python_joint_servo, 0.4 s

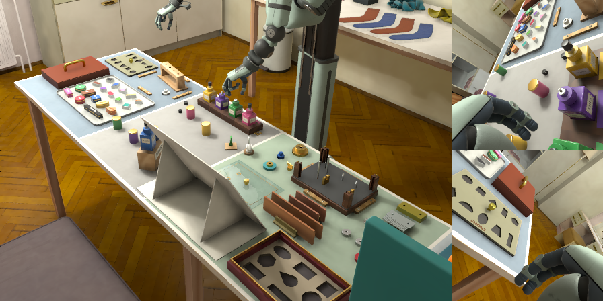R joints 145 50 -24 103 -13 8 -51, 473 -486 116, 9 -2 -100, 99 -8 9, 24, tips 12 21 105, 20 57 106, 5 58 106, -8 34 55. L joints 134 19 -23 119 -32 12 -51, 460 296 119, 0 0 -100, -93 38 0, 35, tips 13 -16 105, 20 -63 105, 5 -63 105, -9 -34 55. Torso joints 743. Base. Camera 1173 1754 942, -35 -75 -56, -91 42 0
right.servo_j([2.523, 0.875, -0.426, 1.797, -0.221, 0.137, -0.890])
right.gripper.move(0.024)
right.move_thumb(0.012, 0.021, 0.105)
right.move_index(0.020, 0.057, 0.106)
right.move_middle(0.005, 0.058, 0.106)
right.move_ring(-0.008, 0.034, 0.055)
left.servo_j([2.344, 0.339, -0.394, 2.082, -0.561, 0.213, -0.887])
left.gripper.move(0.035)
left.move_thumb(0.013, -0.016, 0.105)
left.move_index(0.020, -0.063, 0.105)
left.move_middle(0.005, -0.063, 0.105)
left.move_ring(-0.009, -0.034, 0.055)
torso.move(0.743)
base.move(0.000, 0.000, 0.000)

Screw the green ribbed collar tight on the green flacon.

right.gripper.move(0.025)
right.move_middle(0.005, 0.059, 0.106)
left.servo_j([2.290, 0.357, -0.378, 2.059, -0.568, 0.238, -0.903])
left.move_thumb(0.012, -0.015, 0.105)
left.move_middle(0.005, -0.063, 0.106)
